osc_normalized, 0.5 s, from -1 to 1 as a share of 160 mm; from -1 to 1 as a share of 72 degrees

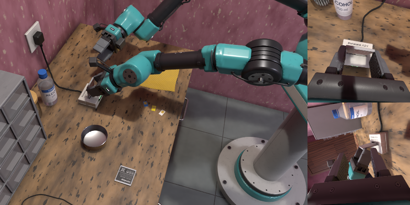R 895 -264 128, 70 64 -31, -20 -24 -95, 50. L 929 -150 79, 68 -35 -64, -46 -89 0, 53. Camera 950 558 853, -21 -60 -77, -97 22 9

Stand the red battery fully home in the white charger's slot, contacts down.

[0.000, 0.000, 0.000, 0.000, 0.000, 0.000, -0.06, -0.002, -0.004, -0.130, 0.000, 0.000, 0.000, 0.05]
